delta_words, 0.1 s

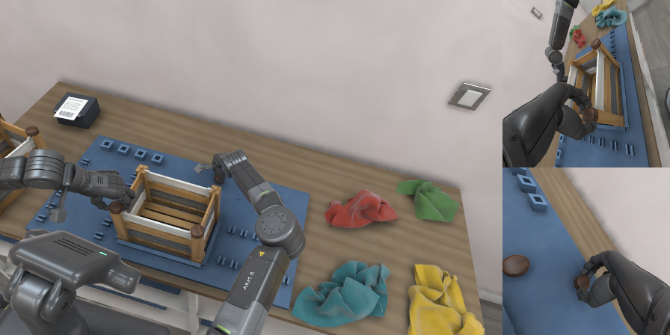R -1 962 739, 0 100 0, -26 0 97, 28, tips 15 25 124, 23 68 125, 6 68 125, -10 40 63, -21 39 57. L -271 806 499, -2 99 14, -96 1 -27, 28, tips 15 -24 124, 24 -68 125, 7 -68 125, -10 -43 56, -22 -41 50. Base. Camera 1003, 9 77 63, 99 -11 0

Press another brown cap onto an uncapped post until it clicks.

R up 22 close 15t501510498i499493499m500494498r500500498l501501498 L right 0 close 15t501488498i499507498m500506498r500500500l501500500 B500500500
